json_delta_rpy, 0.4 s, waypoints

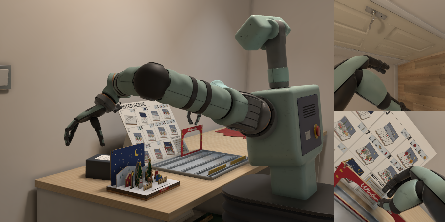R 635 -526 167, 6 1 -100, 100 -1 6, 13, tips 13 27 105, 18 52 105, 3 52 105. L 478 430 233, -23 29 -93, -73 -68 -3, 81, tips 13 10 103, 18 -89 104, 3 -90 105. Base. Camera -422 1458 508, 52 -85 -13, -85 -52 4

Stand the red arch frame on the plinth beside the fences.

{"right": {"position": {"x": 1.0, "y": -3.4, "z": -4.0}, "rotation": {"roll": -0.4, "pitch": -0.1, "yaw": -0.1}, "thumb": {"thumb_x": -0.1, "thumb_y": -0.4, "thumb_z": 0.0}}, "left": {"position": {"x": -0.3, "y": 0.2, "z": 0.1}, "rotation": {"roll": -0.1, "pitch": 0.0, "yaw": 0.0}, "thumb": {"thumb_x": 0.0, "thumb_y": 0.2, "thumb_z": -0.1}, "index": {"index_x": -0.1, "index_y": -0.2, "index_z": 0.0}, "middle": {"middle_x": 0.1, "middle_y": -0.2, "middle_z": 0.0}}}
